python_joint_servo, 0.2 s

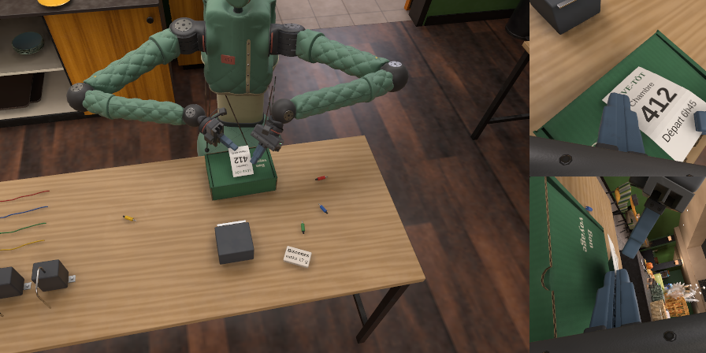R joints 85 49 -80 127 -150 31 -23, 731 12 134, 62 77 -14, 17 5 98, 0. L joints 109 49 -95 114 -96 52 30, 793 88 142, 53 -47 -71, -67 -74 0, 0. Torso joints 434. Base. Camera 1783 82 1423, -58 3 -81, 0 100 4
right.servo_j([1.486, 0.852, -1.395, 2.217, -2.626, 0.539, -0.393])
right.gripper.move(0.000)
left.servo_j([1.907, 0.847, -1.662, 1.995, -1.677, 0.915, 0.526])
left.gripper.move(0.000)
torso.move(0.434)
base.move(0.000, 0.000, 0.000)

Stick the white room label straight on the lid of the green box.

right.servo_j([1.427, 0.852, -1.358, 2.222, -2.636, 0.537, -0.418])
left.servo_j([1.891, 0.788, -1.673, 1.964, -1.727, 0.908, 0.581])
left.gripper.move(0.002)
torso.move(0.432)
base.move(0.000, 0.000, 0.001)
